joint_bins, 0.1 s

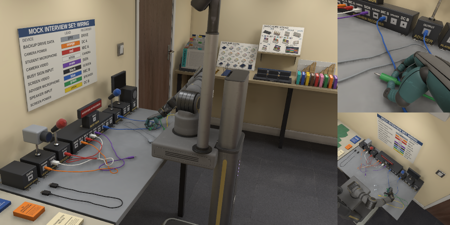R joints 96 68 42 100 10 39 -72, 353 -222 1, -4 55 -84, 100 8 0, 0, tips 14 29 90, 15 47 92, 6 36 55. Torso joints 578. Base. Camera -338 1420 806, 31 -88 -36, -94 -35 4

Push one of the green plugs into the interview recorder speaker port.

127 122 132 132 133 122 135 0 128 127 129 127 129 129 128 129 127 128 128 128 128
